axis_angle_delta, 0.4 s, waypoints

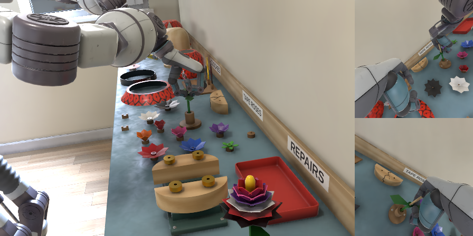R 726 9 109, -6 -3 -100, 100 -4 -6, 0, tips 24 44 133, 27 68 135, 9 54 88. L 599 241 195, -1 0 -100, -99 13 1, 10, tips 24 -36 133, 26 -80 135, 9 -54 93. Base. Camera 692 -1054 503, -1 92 -40, 99 -3 -10

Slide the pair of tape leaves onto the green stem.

right position: 0.0 0.0 0.0; gripper: 0.9; thumb: 0.0 -0.7 0.1; index: -0.1 1.1 0.0; middle: 0.0 0.0 0.4
left position: 0.0 0.0 0.0; gripper: 1.1; thumb: 0.0 0.0 0.0; index: -0.1 0.0 0.0; middle: 0.0 0.0 0.0
base: 0.0 0.0 0.0
